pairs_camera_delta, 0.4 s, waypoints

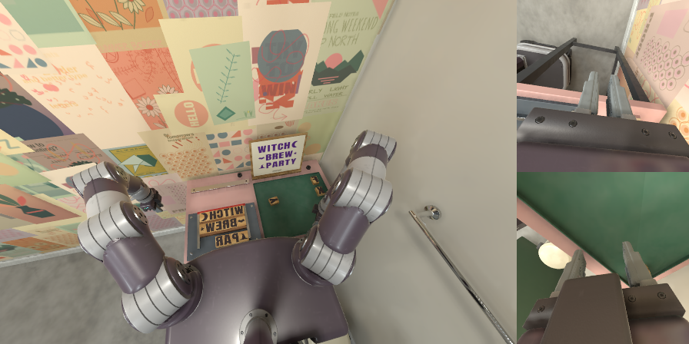R 293 235 860, -1 57 82, 37 -76 54, 58. L -505 184 879, 0 58 82, -21 -80 57, 17. Base. Head -12 54. Camera 907, 0 -58 -81

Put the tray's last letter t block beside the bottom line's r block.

R: position x=+124 y=-20 z=+15 rotation rx=-0.3 ry=+7.0 rz=+8.5 | L: position x=+0 y=+0 z=+0 rotation rx=+0.0 ry=-0.1 rz=+0.0 | base forward=+0 left=+0 turn_left=+0.0
